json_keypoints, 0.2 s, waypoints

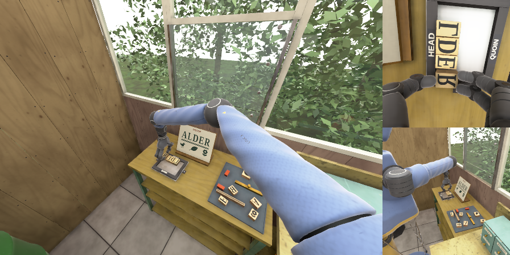R 811 295 895, -2 0 -100, -93 36 2, 41, tips 0 -32 159, 15 32 160, -15 32 160. Camera 146 10 1664, 81 9 -58, 12 -99 0
{"arm": {"points": [813.5, 294.5, 1014.8, 839.5, 283.9, 894.2, 782.3, 306.0, 895.5], "thumb": [0.0, -31.8, 158.9], "index": [15.2, 32.1, 160.1], "middle": [-15.2, 32.1, 160.1]}}

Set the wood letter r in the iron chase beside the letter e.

{"arm": {"points": [813.0, 292.5, 1013.4, 832.2, 284.5, 892.9, 788.7, 301.3, 893.9], "thumb": [0.0, -26.3, 156.8], "index": [15.2, 27.7, 158.8], "middle": [-15.2, 27.7, 158.7]}}
